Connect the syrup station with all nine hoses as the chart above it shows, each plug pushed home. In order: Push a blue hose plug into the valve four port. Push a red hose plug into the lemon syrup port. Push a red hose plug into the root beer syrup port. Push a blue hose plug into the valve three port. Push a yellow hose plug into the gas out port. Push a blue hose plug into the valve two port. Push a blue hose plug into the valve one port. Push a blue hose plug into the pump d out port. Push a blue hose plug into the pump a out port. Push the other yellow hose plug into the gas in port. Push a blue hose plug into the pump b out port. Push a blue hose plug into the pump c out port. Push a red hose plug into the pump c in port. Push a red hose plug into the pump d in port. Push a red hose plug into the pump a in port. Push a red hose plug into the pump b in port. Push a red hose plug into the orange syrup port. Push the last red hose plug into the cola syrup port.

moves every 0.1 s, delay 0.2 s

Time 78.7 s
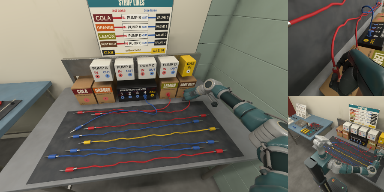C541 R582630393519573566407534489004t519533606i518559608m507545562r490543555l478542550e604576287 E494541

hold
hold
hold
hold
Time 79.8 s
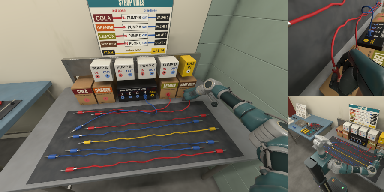C541 R582630393519573566407534489005t519532607i518559608m507545562r490543555l478542550e604576287 E494541

hold
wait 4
Rt499522488
hold
hold
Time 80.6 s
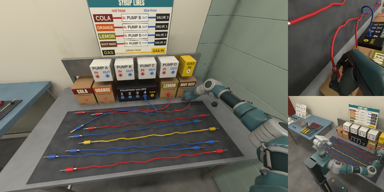C541 R582630393519573566407534489005t519532607i518559608m507545562r490543555l478542550e604576287 E494541

hold
hold
hold
hold
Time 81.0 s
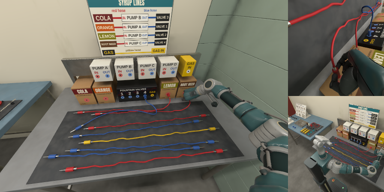C541 R582630393519573566407534489005t518532607i518559608m507545562r490543555l478542550e604576287 E494541

hold
hold
hold
hold
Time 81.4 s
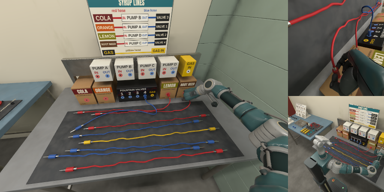C541 R582630393519573566407534489005t518532607i518559608m507545562r490543555l478542550e604576287 E494541

hold
hold
R499499500499494500500
R498499500497489500500
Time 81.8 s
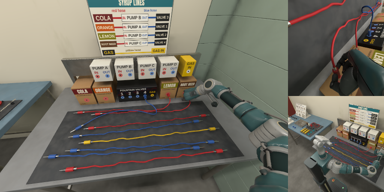C541 R582630393519573566407534489005t517532607i518559608m507545562r490543555l478542550e604576287 E494541

R498499500497491500500
hold
hold
hold
